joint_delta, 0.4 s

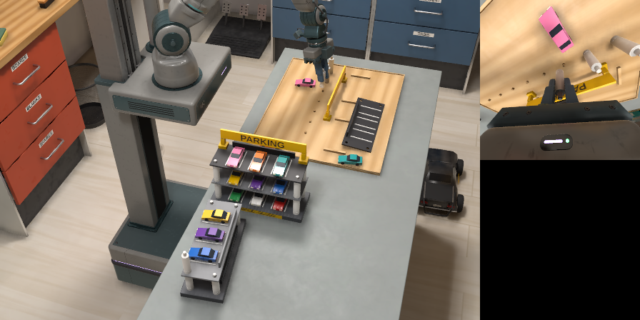R joints -28 40 8 113 -43 25 96, 494 238 899, 23 -10 -97, 41 91 0, 17. Torso joints 590. Base. Camera 800 -1412 2041, -26 69 -67, 95 32 -4

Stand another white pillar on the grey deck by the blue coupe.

R654369561590539525378483 B500500500
